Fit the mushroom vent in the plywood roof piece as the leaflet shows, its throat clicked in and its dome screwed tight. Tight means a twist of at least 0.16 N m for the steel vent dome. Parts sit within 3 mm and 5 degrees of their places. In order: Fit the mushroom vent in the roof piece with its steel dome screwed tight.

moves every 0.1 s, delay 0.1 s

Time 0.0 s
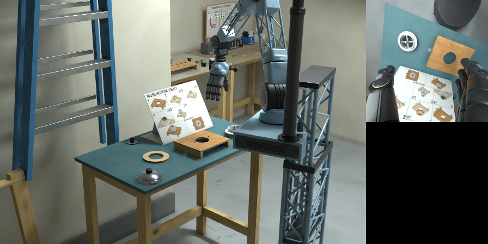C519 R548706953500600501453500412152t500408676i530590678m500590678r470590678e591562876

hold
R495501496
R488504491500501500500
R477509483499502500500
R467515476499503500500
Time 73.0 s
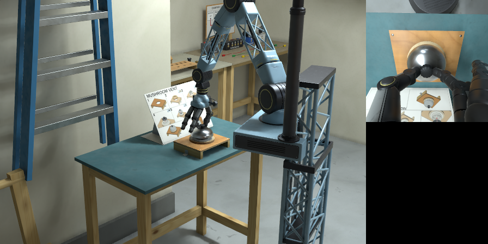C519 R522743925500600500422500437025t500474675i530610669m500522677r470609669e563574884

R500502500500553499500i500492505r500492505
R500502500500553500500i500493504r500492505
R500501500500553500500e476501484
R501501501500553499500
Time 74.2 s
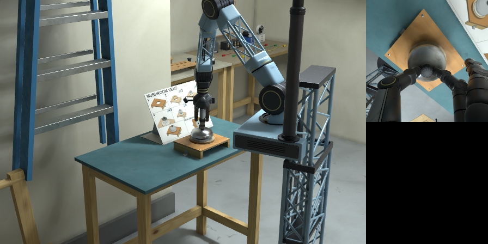C519 R523743926500600500510500599025t500474675i530598675m500522677r470595676e537577865

R502502499500552499500
R502501499501552499500
R502502499501551500500
R502502499500550500500e476513482
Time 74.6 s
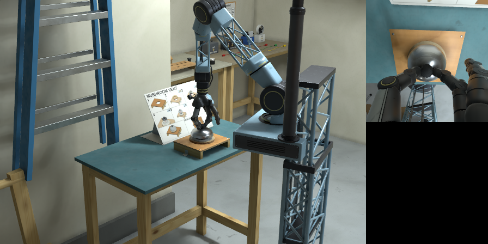C519 R523743925500600500577500563025t500474676i530598675m500522677r470595676e528581858

R502502499500549499500
R501502498500548499500
R501502498500547500500
R501502498500546500500
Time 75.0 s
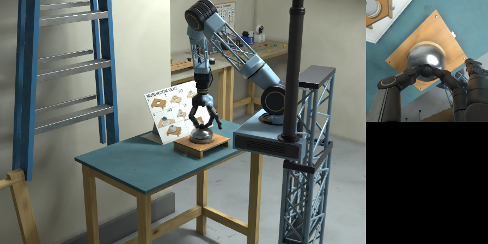C519 R523743925500600500600500496025t500474676i530598675m500522677r470595676e518586851

R501502498500541499500
R501502498500534499500
R501502499500520500500
R501501499500507500500
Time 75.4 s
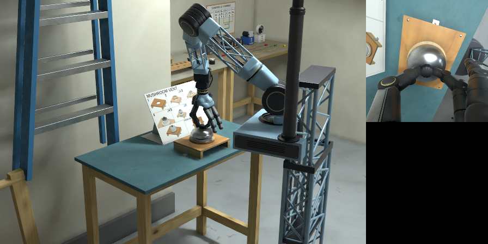C519 R523743925500600500582500443025t500474676i530598675m500522677r470595676e511591845

hold
hold
R501502499499506500500t500516494m500479492r500501500
R501502499499512500500t500523491m500469486
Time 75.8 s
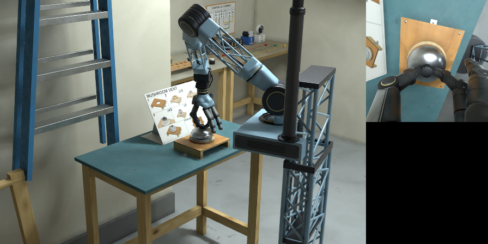C519 R523743925500600500580501440025t500474676i530598675m500522677r470595676e511592845

R500502499500517499500t500524490m500468485e490509493
R500502499500520499500t500525490i500499500m500467485r500499500
R500502499500522500500
R501502499500523500500
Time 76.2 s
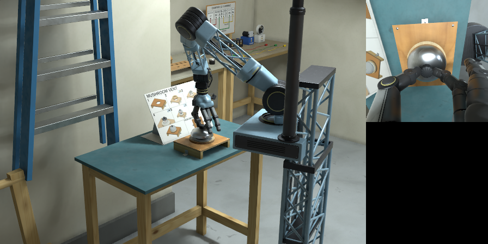C519 R523744925500600500561500421024t500475675i530597676m500522677r470595676e508595843

R500502499500523500500t500524490i500498501e490511492
R500502499500523500500
R500502499500523500500
R500502499500522500500
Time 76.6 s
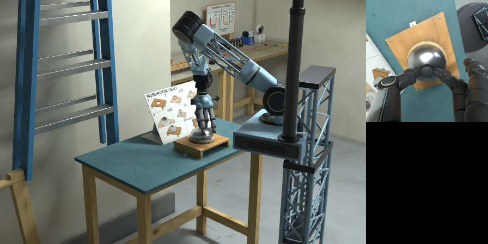C519 R523744925500600500531500405024t500475675i530596676m500522677r470594676e504599840

R500502499500519500500
R500502499500515500500
R500502499500509500500
hold
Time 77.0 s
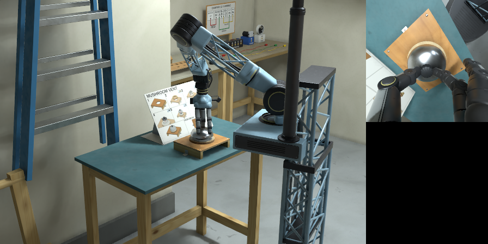C519 R522744925500600500507500400024t500475675i530595676m500522677r470594676e502601838

hold
R501501499t500518493m500474489
Rt500506498m500491497
R501500499t500499500m500500501
R501499499m500501500
R501495499
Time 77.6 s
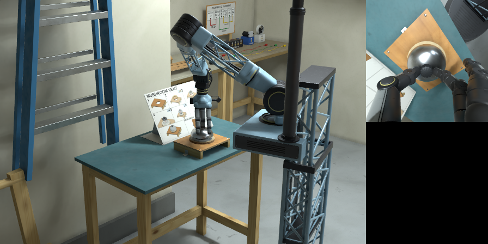C519 R522743925500600500506500400027t500472676i530595676m500523677r470594676e502601838

R500489500t500500499m500501499
R500480500t500498500m500503500e503492490
R500471500t500494500i500510495m500507501r500510495
R500462500t500490500i500517491m500511501r500517491
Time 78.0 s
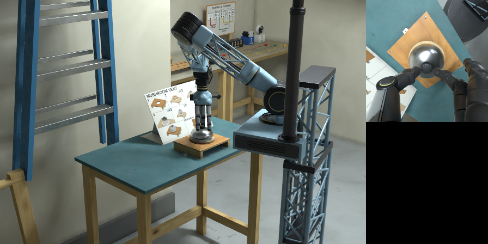C519 R523737925500600500505500400030t500471675i530595676m500525677r470595676e503599835

R500457500t500488500i500521487m500513501r500517490
R500459500t500488500i500518487m500513500r500516490
R499465500i500512490m500509500r500513491
R499475500i500508493r500510492
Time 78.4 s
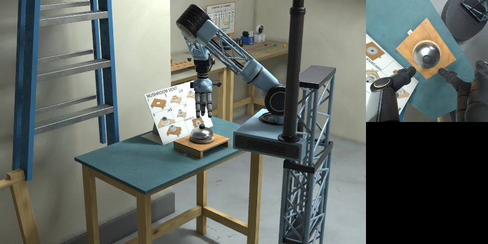C519 R523720924500600500505501400057t500459676i530619662m500540678r470616664e509590828

R500484501r500506495
R501493500
R500498500
hold
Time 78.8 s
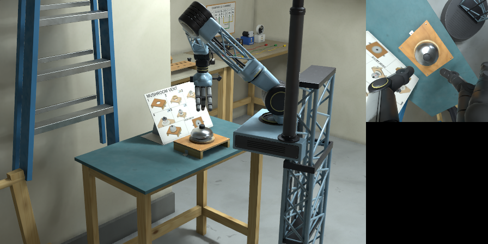C519 R523714925500600500505500400063t500456676i530624657m500542678r470625657e511587825

hold
hold
hold
hold
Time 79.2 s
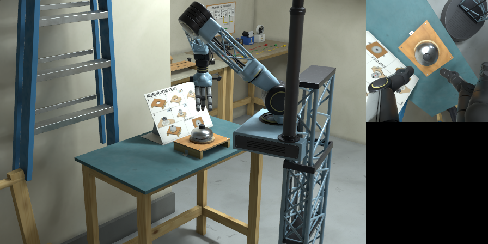C519 R523714925500600500505500400063t500456676i530624657m500542678r470625657e511587825

hold
hold
hold
hold
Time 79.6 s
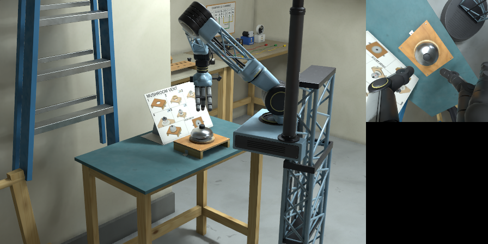C519 R523714925500600500505500400063t500456676i530624657m500542678r470625657e511587825

done
